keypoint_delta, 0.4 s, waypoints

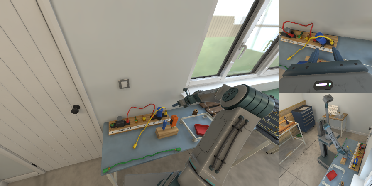R 320 585 625, -44 78 44, 83 16 54, 46. Base. Camera 843, 0 59 81, 100 0 0

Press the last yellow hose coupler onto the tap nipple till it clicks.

R425476481521526471531534446 B500500500
